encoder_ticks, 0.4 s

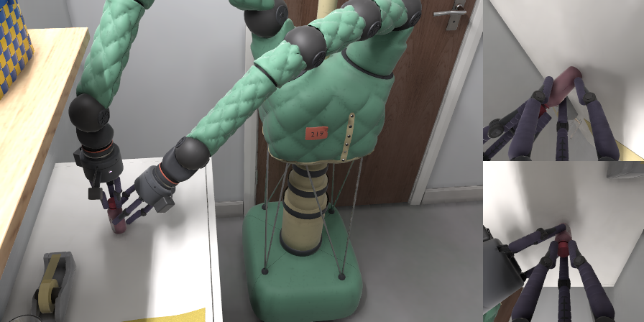R joints 45 23 24 76 -20 44 116, 422 -588 98, 1 1 -100, 52 -86 0, 20. L joints -53 98 2 42 47 17 16, 420 -574 47, 9 -74 -67, -8 66 -75, 40. Torso joints 262. Camera 1192 -362 845, -76 7 -64, 9 100 0
2561,2315,2321,2907,1824,2548,3371,20,1447,3166,2069,2526,2578,2240,2234,40,262

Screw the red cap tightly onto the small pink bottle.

2560,2308,2339,2893,1822,2551,3695,0,1447,3163,2073,2525,2585,2239,2224,23,262
